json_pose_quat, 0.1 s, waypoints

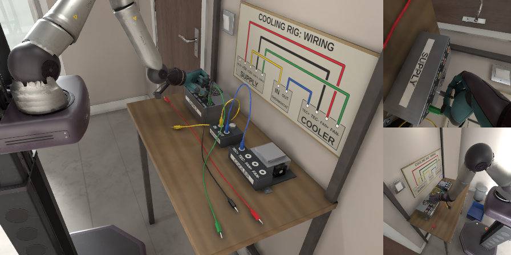R 592 209 117, 78 -39 -50, 44 90 0, 0, tips 18 35 106, 19 56 107, 6 45 63, -10 42 56, -22 41 51. Base. Camera 269 -743 660, 20 79 -58, 97 -25 0
{"arm": {"position": [0.592, 0.209, 0.117], "rotation": [0.488, 0.197, 0.843, -0.114], "gripper": 0.000, "thumb": [0.018, 0.035, 0.106], "index": [0.019, 0.056, 0.107], "middle": [0.006, 0.045, 0.063], "ring": [-0.010, 0.042, 0.056], "little": [-0.022, 0.041, 0.051]}, "base": [0.000, 0.000, 0.000]}

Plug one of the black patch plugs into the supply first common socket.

{"arm": {"position": [0.592, 0.210, 0.116], "thumb": [0.020, 0.052, 0.096], "index": [0.022, 0.040, 0.097], "ring": [-0.010, 0.041, 0.057], "little": [-0.021, 0.041, 0.051]}}
